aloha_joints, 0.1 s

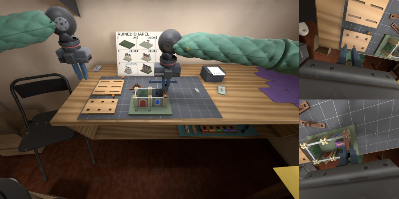R joints 97 26 -88 113 -83 92 -106, 638 57 117, 0 0 -100, 22 -97 0, 8. L joints 129 78 -113 127 105 -97 62, 554 420 182, 0 0 -100, 22 -98 0, 16. Torso joints 514. Camera 143 23 462, 74 17 -65, 22 -98 0
[2.248, 1.363, -1.973, 2.225, 1.832, -1.692, 1.075, 0.14, 1.692, 0.449, -1.535, 1.970, -1.444, 1.602, -1.843, 0.07, 0.514]

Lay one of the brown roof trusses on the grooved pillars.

[2.248, 1.363, -1.973, 2.225, 1.832, -1.692, 1.075, 0.14, 1.692, 0.447, -1.535, 1.969, -1.444, 1.603, -1.843, 0.17, 0.514]
